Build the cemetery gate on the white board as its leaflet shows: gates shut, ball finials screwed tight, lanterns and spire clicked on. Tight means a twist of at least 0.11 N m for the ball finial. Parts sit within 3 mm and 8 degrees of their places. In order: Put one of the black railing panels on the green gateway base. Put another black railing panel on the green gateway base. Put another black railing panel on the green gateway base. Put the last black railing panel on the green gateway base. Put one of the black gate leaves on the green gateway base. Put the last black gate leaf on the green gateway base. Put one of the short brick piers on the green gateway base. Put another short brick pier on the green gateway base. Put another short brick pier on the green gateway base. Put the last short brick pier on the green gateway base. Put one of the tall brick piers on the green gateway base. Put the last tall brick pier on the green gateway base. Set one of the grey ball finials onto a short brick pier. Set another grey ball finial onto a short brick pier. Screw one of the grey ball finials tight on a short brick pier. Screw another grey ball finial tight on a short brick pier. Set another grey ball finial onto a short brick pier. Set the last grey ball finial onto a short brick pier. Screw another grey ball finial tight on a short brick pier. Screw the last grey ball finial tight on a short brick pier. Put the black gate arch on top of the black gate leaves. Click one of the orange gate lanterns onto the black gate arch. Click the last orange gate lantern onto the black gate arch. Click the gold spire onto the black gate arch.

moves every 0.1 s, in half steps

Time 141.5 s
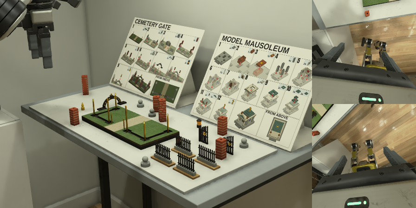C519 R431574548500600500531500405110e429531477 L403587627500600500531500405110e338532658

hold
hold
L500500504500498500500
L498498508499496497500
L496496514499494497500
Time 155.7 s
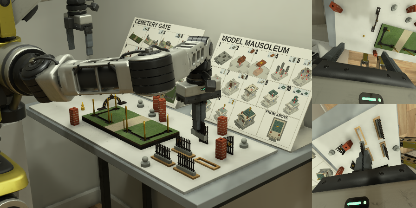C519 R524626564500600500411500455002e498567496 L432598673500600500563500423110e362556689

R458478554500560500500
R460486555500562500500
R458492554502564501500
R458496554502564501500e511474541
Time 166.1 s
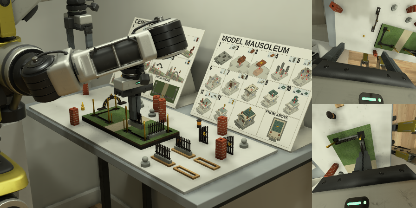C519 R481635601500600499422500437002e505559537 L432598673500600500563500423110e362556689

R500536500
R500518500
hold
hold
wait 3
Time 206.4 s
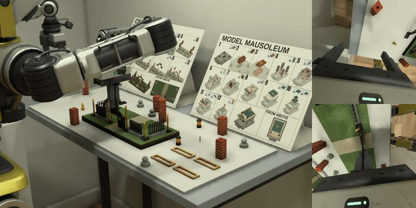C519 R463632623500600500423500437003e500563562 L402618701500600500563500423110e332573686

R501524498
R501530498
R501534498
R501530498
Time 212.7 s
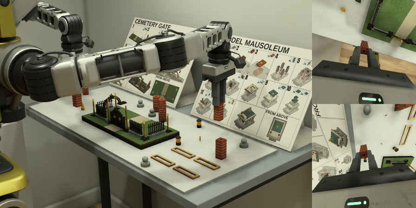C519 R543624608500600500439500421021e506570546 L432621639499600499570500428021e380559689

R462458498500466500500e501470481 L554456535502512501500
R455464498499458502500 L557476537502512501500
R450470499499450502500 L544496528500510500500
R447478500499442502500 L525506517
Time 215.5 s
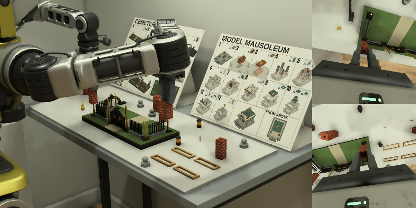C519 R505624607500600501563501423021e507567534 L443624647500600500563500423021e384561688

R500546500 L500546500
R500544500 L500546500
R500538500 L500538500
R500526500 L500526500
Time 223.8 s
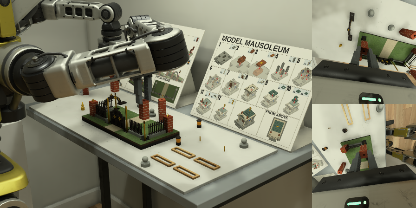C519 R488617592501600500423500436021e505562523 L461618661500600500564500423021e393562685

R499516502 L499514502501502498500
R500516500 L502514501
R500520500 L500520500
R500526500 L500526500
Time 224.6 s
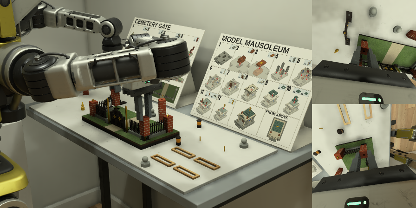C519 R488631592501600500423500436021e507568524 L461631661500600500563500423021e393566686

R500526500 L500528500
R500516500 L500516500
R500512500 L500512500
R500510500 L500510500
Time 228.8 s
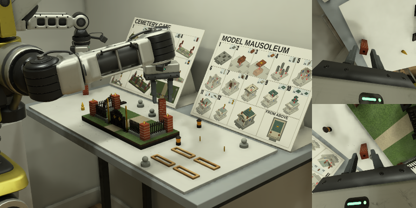C519 R501634639500600500402500480040e499571567 L426633716500600500509500400040e358573693

R500510500 L500514500
hold
hold
hold
R500500500500502500460 L500500500500500500460
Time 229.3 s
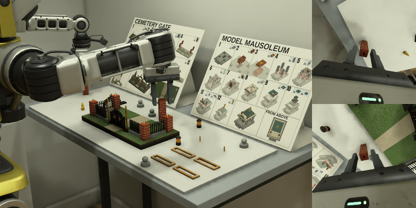C519 R501635639500600500402500479040e499572567 L426636716500600500509500400040e359574693

hold
hold
hold
hold
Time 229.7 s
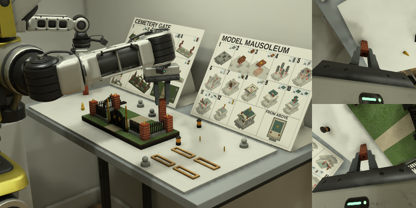C519 R501635639500600500402500480021e499572567 L426636716500600500509500400021e359574693

hold
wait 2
R500486500
R500472500
R497448498500498500500
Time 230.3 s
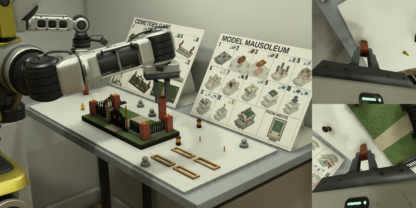C519 R501633639500600500402500480021e499571567 L426636716500600500509500400021e359574693

R491430492500496500500e498458489
R484422481500494500500
R475426473499490502500
R468436466499484502500
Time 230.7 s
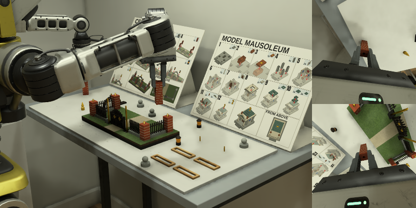C519 R497617635500600501403500475021e499562563 L426636716500600500509500400021e359574693

R461444458498480499500
R450456449498474499500
R443466442499468502500
R439478434499464502500
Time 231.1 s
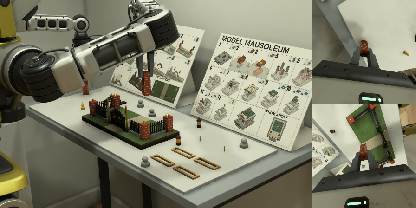C519 R489608626500600500408500460021e501557554 L426636716500600500509500400021e359574693

R437484433499464502500
R443494439499470502500
R454504451499478502500e504494469
R470514470499486502500
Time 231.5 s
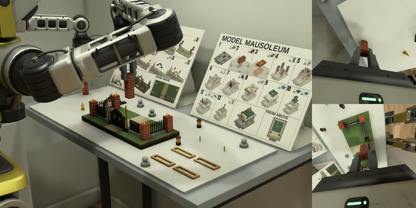C519 R476605613500600500420500440021e503555545 L426636716500600500509500400021e359574693

R486518485
R496514495
hold
hold
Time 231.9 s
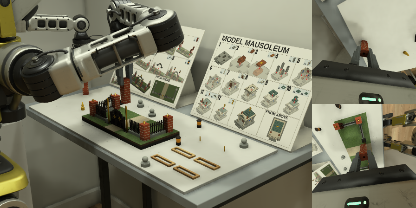C519 R474608610499600500423499436021e503556544 L426636716500600500509500400021e359574693

hold
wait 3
R499506502
R497512501501500498500
R498516499
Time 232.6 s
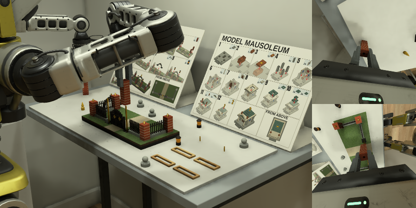C519 R473610610500600500423500436021e503556544 L426636716500600500509500400021e359574693

R500516500
R500520500
R500526500
R500538500
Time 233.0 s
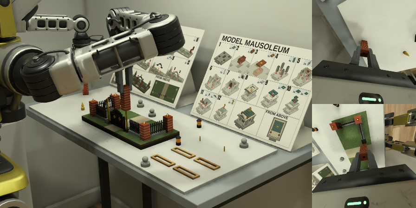C519 R473615610500600500423500436021e504558545 L426636716500600500509500400021e359574693

R500550500
R500556500
R500554500502500501500
R500546500
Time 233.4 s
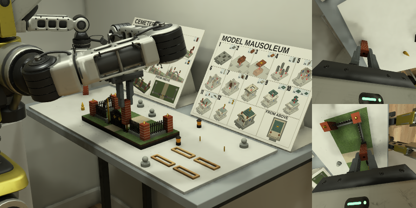C519 R473627610500600500423500436021e505564545 L426636716500600500509500400021e358574693

R500538500
R500526500
R500518500
R500512500
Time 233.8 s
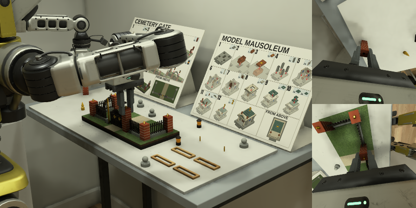C519 R473632610500600501423500436021e506567546 L426636716500600500509500400021e359574693

R500510500
R500506500
hold
hold
R500500500500500500511
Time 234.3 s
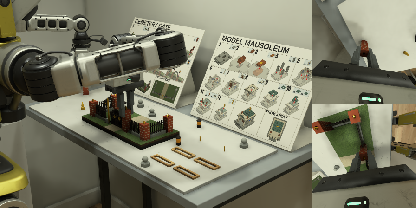C519 R473633610500600501423500436021e506568546 L426636716500600500509500400021e358574693

hold
hold
hold
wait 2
R500488500 L500488500
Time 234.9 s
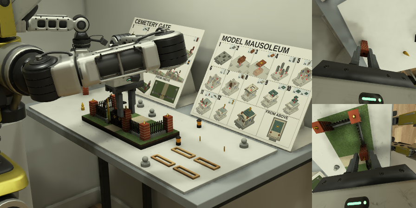C519 R473633610500600501423500436032e506568546 L426635716500600500509500400021e358574693

R500474500e497480498 L501472498
R503454495 L503452492500502500500
R511442488 L505438482500504500500
R526442472 L510436468500506500500
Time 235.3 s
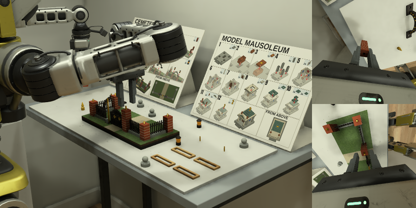C519 R475623608500600501423500436032e505563543 L427625714500600500507500400021e358571693

R541452455 L516440455500510500500
R557464438 L522446440500516500500e508470496
R569472424498500499500 L525452428500520500500e517474497
R577482417 L531458417500524500500e524478497
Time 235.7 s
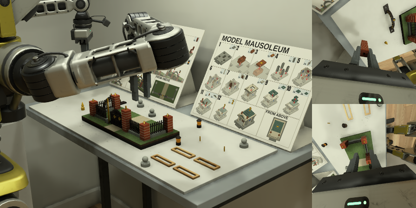C519 R488615594500600501423500436032e506562526 L432613700500600500494500400021e360566692

R578492415 L532466411499528502500
R570502422 L533472406499532502500
R557510438 L534478405500534500500
R537516460 L534482404498536499500
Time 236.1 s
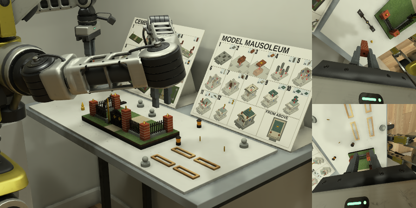C519 R502616579500600501423500436032e503567508 L439608680500600501470501404021e367562691

R518518481 L534486404498536499500e548478490
R506512495 L534490404500536500500e553476486
L534492404500536500500e560482483
L535494403498536499500e565486479
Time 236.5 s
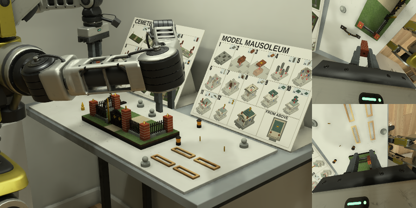C519 R503618577500600500423500436032e502569505 L446606661500600501449501414021e379558688

R500500500 L535496403497534501500e569486474
L536496401500532500500
L536498401500530500500
L531506412500524500500
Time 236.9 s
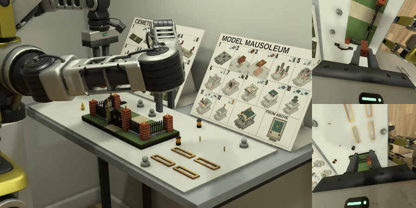C519 R503618577500600500423500436032e502569505 L454605638500600501428500431021e395555681

L525512428498518499500
L517516454498512499500
L510518475
L504512491
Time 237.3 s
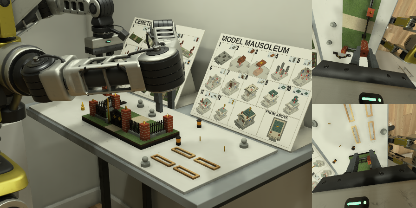C519 R503618577500600500423500436032e502569505 L458609629500600500423500436021e404556677

hold
hold
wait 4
L499506502500502500500e497496501
L501512503
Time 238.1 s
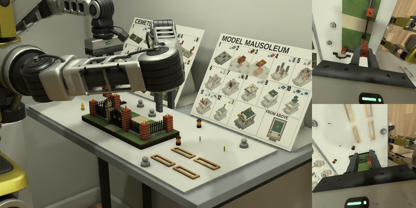C519 R503618577500600500423500436032e502569505 L458609629500600500423500437021e404556677

L501514503
L499514502
L500520500
L500528500
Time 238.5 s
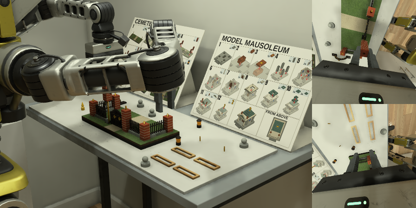C519 R503618577500600500423500436032e502569505 L458613629500600500422500437021e404557677

L500540500
L500550500
L500554500
L500554500
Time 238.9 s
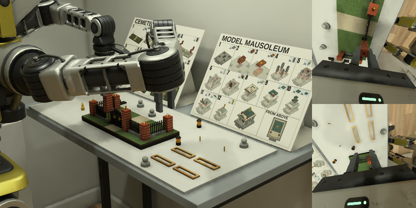C519 R503618577500600500423500436032e502569505 L458623629500600500422500437021e405563678

L500548500e503516502
L500538500
L500526500
L500518500
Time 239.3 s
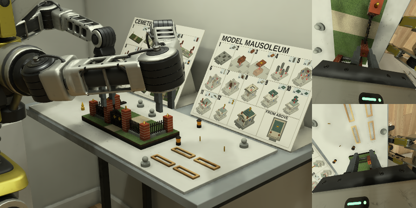C519 R503618577500600500423500436032e502569505 L458632629500600500422500437021e406566678

L500512500
L500510500
L500506500
hold
hold
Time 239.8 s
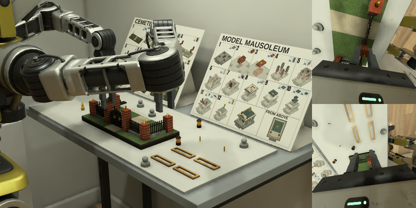C519 R503618577500600500423500436032e502569505 L458633629500600500422500437021e406567678

L500502500500500500511
hold
L500502500
hold
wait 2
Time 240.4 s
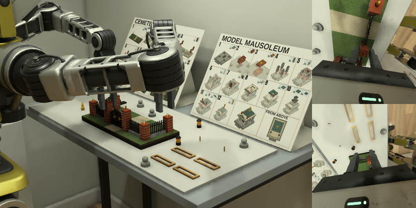C519 R503618577500600500423500436032e502569505 L458634629500600500422500437032e406567678

R495500494499494502510 L500486500500500500510
R489500485499484502500 L500470500
R480502472500468500500 L502456501
R474506463500454500500e484506463 L502450504500498500500
